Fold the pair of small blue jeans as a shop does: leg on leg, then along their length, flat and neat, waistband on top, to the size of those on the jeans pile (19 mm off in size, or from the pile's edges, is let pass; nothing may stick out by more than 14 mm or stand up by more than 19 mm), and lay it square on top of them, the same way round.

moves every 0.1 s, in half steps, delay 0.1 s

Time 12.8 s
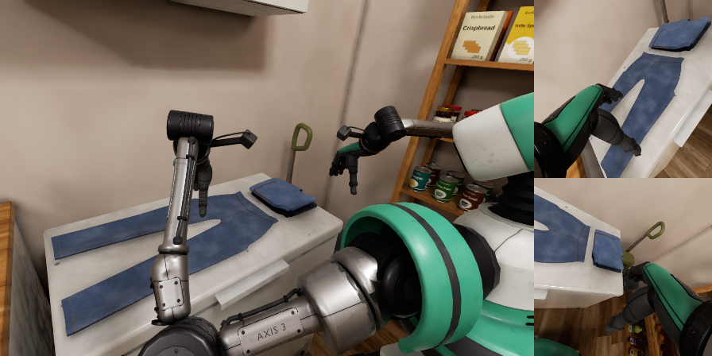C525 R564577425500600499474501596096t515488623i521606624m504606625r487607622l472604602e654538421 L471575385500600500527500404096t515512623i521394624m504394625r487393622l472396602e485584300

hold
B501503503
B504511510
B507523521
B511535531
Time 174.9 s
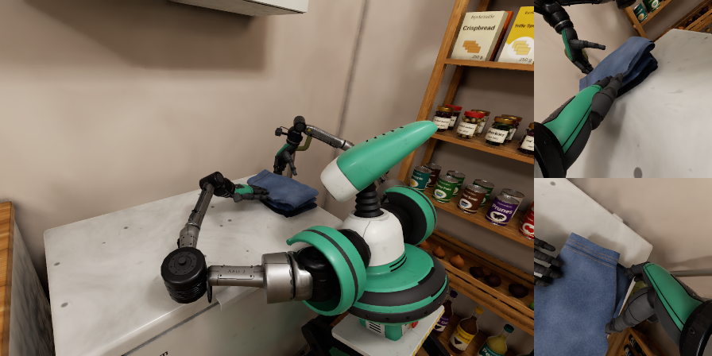C525 R530615513519590462441542569096t515488623i521606624m504607625r488607621l472604602e616589507 L494635466519596520433527431029t556396574i527356597m504347602r482355597l461379588e467613362

Ri500497501
Ri499495501
Ri499494502 Li500501500
Ri499493502 Lm501508509
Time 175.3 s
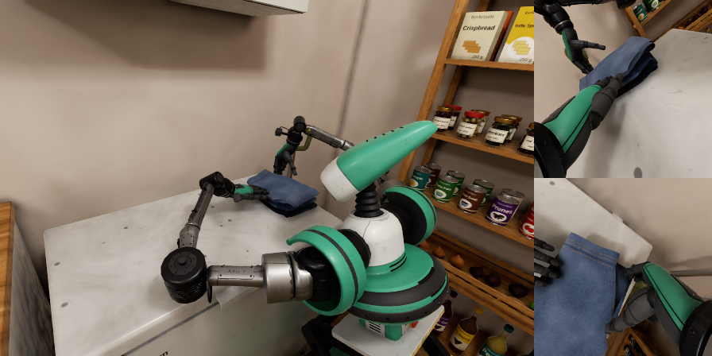C525 R530615513519590462441542569096t515488623i521601625m504606625r488607621l472604602e616589507 L494635466519596520433527431029t556396574i527357597m504347602r482355597l461379588e467613362

Ri500493502
hold
Ri500495501
hold
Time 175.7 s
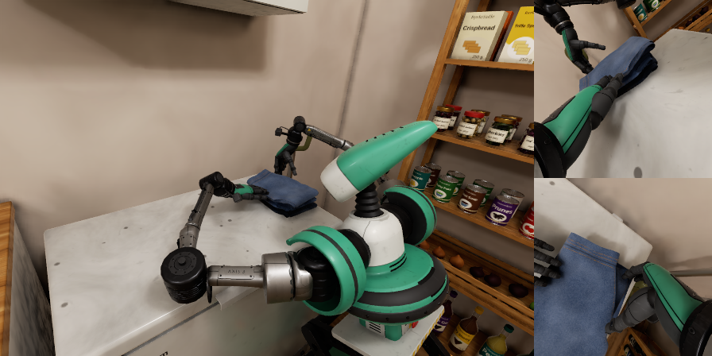C525 R530615513519590462441542569096t515488623i520595626m504606625r488607621l472604602e616589507 L494635466519596520433527431029t556396574i527357597m504347602r482355597l461379588e467613361

hold
Li500500501
Lm501508508
R500496500t500510501i501497500m500495500r500495500l500497502
R500486500t500516502i501494499m500489500r500489500l500493504
R500480500t500517501i501493499m500487500r500487500l500491505
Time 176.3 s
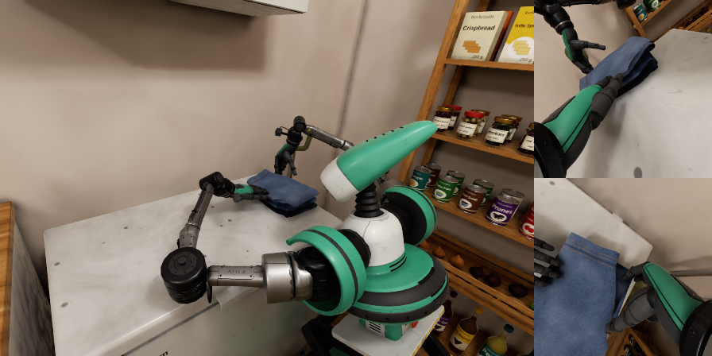C525 R530614513519590461441542569090t515493624i521593627m504603625r488604621l472603603e616589507 L494635466519596520433528431029t556396574i527357597m504347602r482355597l461379588e467613361

R498478501t500514500i500493499m500487500r500487500l500491504
R498480501501500502500t500512500i500491499m500488500r500487500l500490504
R496486501t500512500i500489500m500488500r500487500l500492502 Li500500499
R497492503503500501500t500512500i500488500m500488500r500488500l500489501
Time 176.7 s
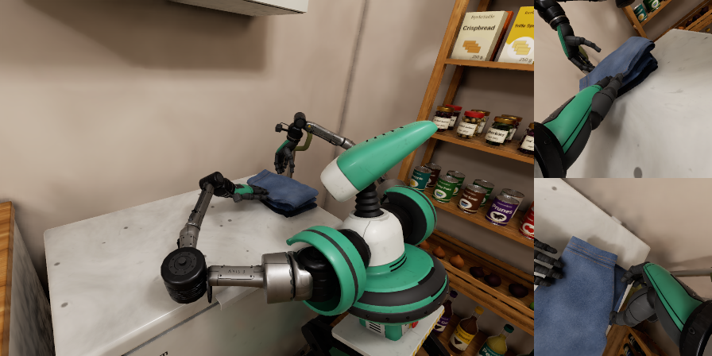C525 R530610513518590462441541569059t515511624i521582625m504587625r488587621l472591609e615587506 L494635466519596520433528431029t556396574i527357597m504347602r482355597l461379588e467613361

R497496503503500501500t500510500i500488500m500488500r500488500l500488500
R495498504503500503500t500509500i500494500m500488500r500488500l500489500
R493500505506500504500t500507500i500495500m500490500r500494500l500489500 Li500500501
R493500505506500504500t501505499i500495499m500499500r500494500 Lm500507507
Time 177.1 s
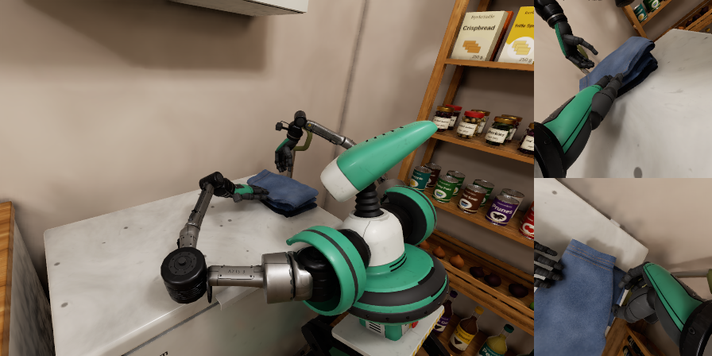C525 R529609514517592464440539570033t515523624i521570625m504572625r488572621l472576609e615587506 L494635466519596520433527431030t556396574i527356596m504347602r482355597l461379588e467613361

R494500507506500504500t500498500i500499500m500499500r500499500l500499500
R492500507508500504500t500500499i500499500m500499500r500497500l500498500
R490500508508500505500t501513497i500493499m500494499
R490498508508498505500t500502500i499500500m500498500
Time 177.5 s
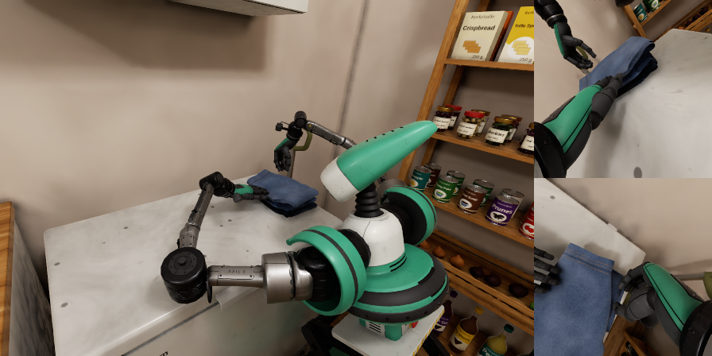C525 R527610515514594468439534572028t515525624i521567625m504569625r488568621l472571609e615587506 L494635466519596520433527431030t556396574i527356597m504347602r482355597l461379588e467613361

R492500507507500506500t501509498i500495498m500498499
R492500507507500506500t499494502i500504501m500501501 Lm501508508
R492500507508500505500
R491500505508500504500
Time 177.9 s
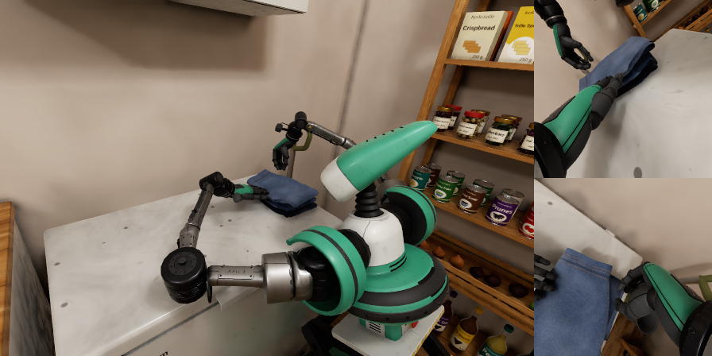C525 R525610517511596473438527573020t515531623i521565625m504567625r488567621l472570609e616587506 L494635466519596520433527431030t556396574i527356597m504347602r482355597l461379588e467613361

R491500505506500504500 Li500501500
R493502505507500506500
R494506507507500506500
R493508505506500504500
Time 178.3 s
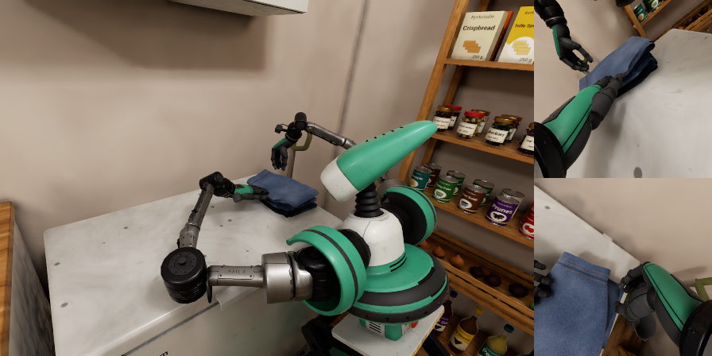C525 R524610518507597478437521574026t515527624i521567626m504568626r488567621l472570609e616588506 L494635466519596520433527431029t556396574i527357596m504347602r482355597l461379588e467613362

R493510505504500505500
R493510505505500507500 Li500500501
R495510504507500506500
R495512504506500504500
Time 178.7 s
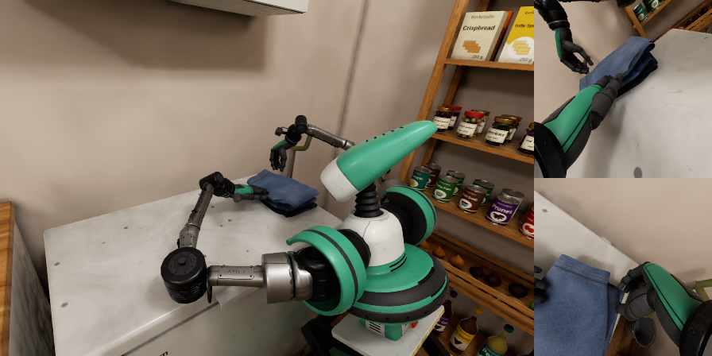C525 R522612520503598482436516575026t515527624i521567626m504568626r488567621l472570609e618589507 L494635466519596520433527431030t556396574i527356596m504347602r482355597l461379588e467613362

R493514505506500504500
R493512505506500504500
Li501501501
hold
